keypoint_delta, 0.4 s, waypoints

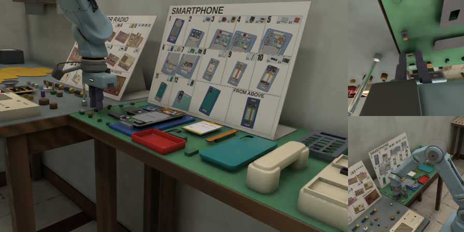R -208 200 782, 0 100 0, 72 0 -69, 18. Camera 222, 1 28 96, 100 -4 0

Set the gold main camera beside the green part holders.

R511480499500500500500500500
